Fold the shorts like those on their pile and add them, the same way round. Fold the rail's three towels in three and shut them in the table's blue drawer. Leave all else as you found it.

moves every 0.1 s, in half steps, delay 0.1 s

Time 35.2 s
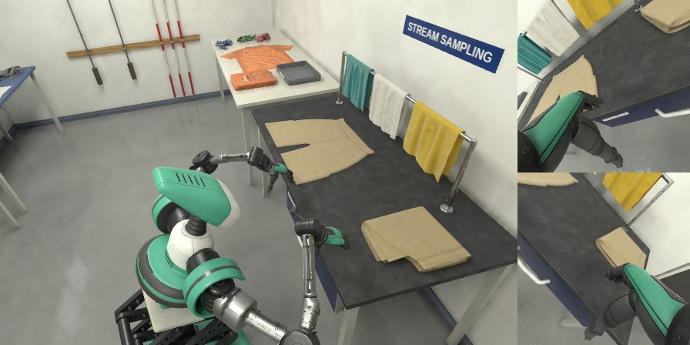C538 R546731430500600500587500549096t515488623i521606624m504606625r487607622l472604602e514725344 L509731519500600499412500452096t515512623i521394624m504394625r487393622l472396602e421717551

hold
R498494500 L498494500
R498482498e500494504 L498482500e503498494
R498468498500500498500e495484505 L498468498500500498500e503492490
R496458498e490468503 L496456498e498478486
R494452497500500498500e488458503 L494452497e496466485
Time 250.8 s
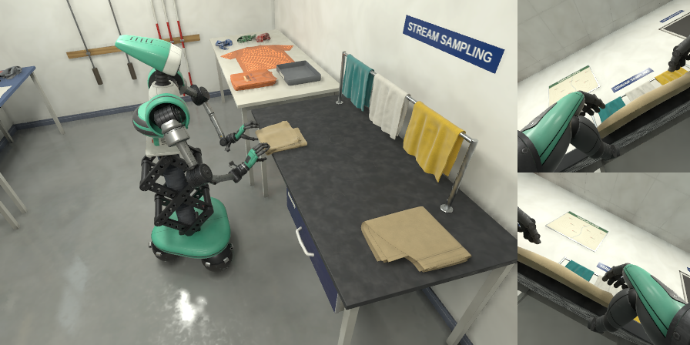C538 R492753621585517549515401508076t515501624i521592625m504592625r487593621l473593608e417721534 L480752671599517496483599501077t515499624i521407626m504408625r487407622l472406608e393707718

R510500503
hold
hold
hold
Rt500506500i500495500m500495500r500495500l500495501 Lt500495500i500503499m500505500r500505500l500503501
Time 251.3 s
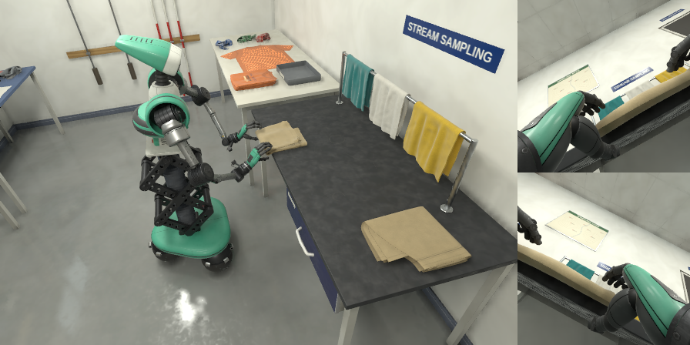C538 R495753622585517549515401508076t515501624i521592625m504592625r487593621l473593608e418721535 L483752671598517497483599501077t515499624i521407626m504408625r487407622l472406608e394707717

hold
Rt500506500i500495500m500495500r500495500l500495501 Lt500495500i500503500m500505500r500505500l500505501
Rt500505500i500495500m500495500r500495500l499500499 Lt500495500i500506500m500505500r500505500l500507501
Rt500505500i500495500m500495500r500495500l499502499 Lm500505500r500505500l500507500
Rt500505500i500495500m500495500r500495500l499503498 Lt500496500i500505500m500505500r500505500l500505500
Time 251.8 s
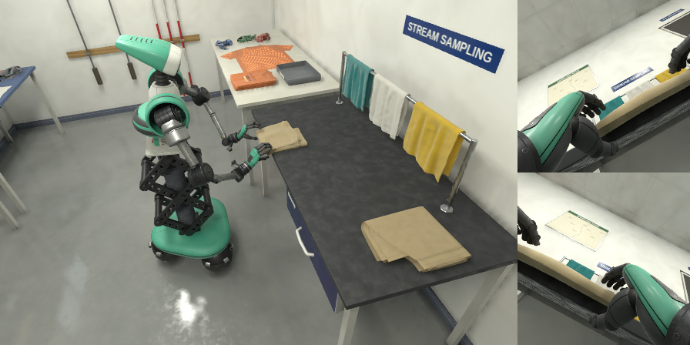C538 R495753622585517549515401508061t515509624i521585625m504585626r487586621l474583611e418721535 L483752671598517497483599501063t515492624i521414625m504415625r487414622l472414609e394707717

Rt500505500i500495500m500495500r500495500l499503498 Lt500496500i500505500m500505500r500505500l500505500
Rt500505500i500495500m500495500r500495500l499503498 Lt500496500i500505500m500505500r500505500l500506500
Rt500504500i500495500m500495500r500495500l499508498 Lt500496500i500505500m500505500r500505500l500506500
Rt500504500i500495500m500495500r500495500 Lt500496500i500505500m500505500r500505500l500505500
Rt500504500i500495500m500494500r500495500 Lt500496500i500505500m500505500r500505500l500506500
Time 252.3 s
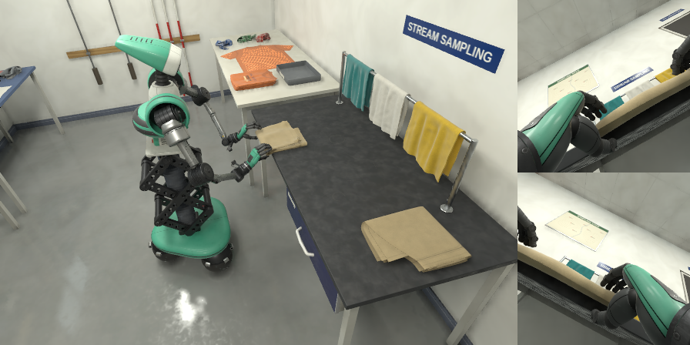C538 R495753622585517549515401508046t515516624i521577625m504577626r487578621l473586610e418721535 L483752671598517497483599501049t515487624i521421625m504423625r487422622l472424609e394707717

Rt500504500i500495500m500494500r500495500 Lt500496500i500505500m500505500r500505500l500506500
Rt500504500i500495500m500494500r500495500 Lt500496500i500505500m500505500r500506500l500505500
Rt500503500i500495500m500494500r500495500 Lt500495500i500505500m500505500r500506500l500505500
Rt500503500i500495500m500494500r500495500 Lt500495500i500505500m500505500r500506500l500505500
Rt500503500i500495500m500494500r500495500 Lt500495500i500505500m500505500r500506500l501505500
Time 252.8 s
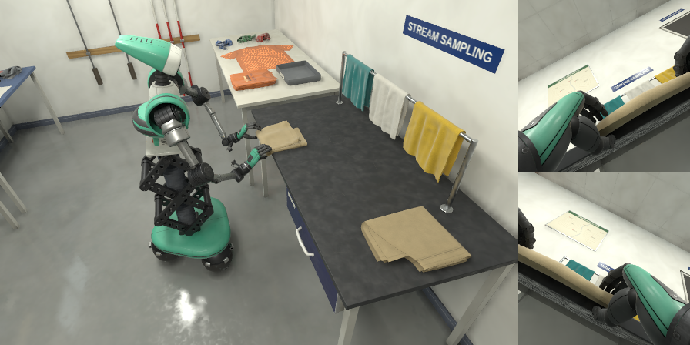C538 R495753622585517549515401508032t515521624i521569625m504568626r487570622l472590609e418721535 L483752671598517497483599501035t515480624i521429625m504431625r487431622l472432609e394707717

Rt500503500i500495500m500494499r500495500 Lt500495500i500505500m500505500r500506500l501505500
Rt499503500i500495500m500494499r500495500 Lt500495500i500505500m500505500r500506500l500505500
Rt499504500i500495500m500494500r500495500 Lt500495500i500505500m500505500r500506500l500505500
Ri500495500m500495500r500495500 Lt500495500i500505500m500505500r500506500l500505500
Rt500504500i500495500m500494500r500494500 Lt500494500i500505500m500506500r500506500l500505500
